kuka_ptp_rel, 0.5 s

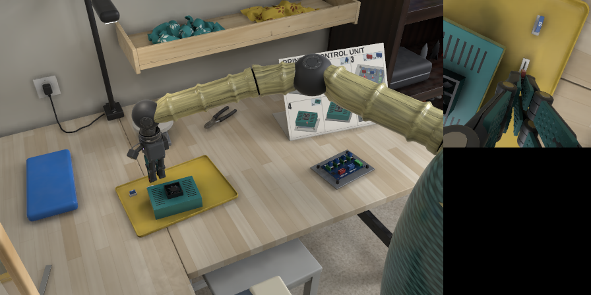R joints 98 1 68 56 109 75 -22, 912 148 60, 1 1 -100, 96 -28 1, 4. Torso joints 549. Camera 22 687 958, 57 -54 -62, -70 -71 -4

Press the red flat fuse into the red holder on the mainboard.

PTP_REL {A1 8.31, A2 15.98, A3 -4.05, A4 30.08, A5 -12.84, A6 -15.10, A7 15.67}
GRIP(0.4)
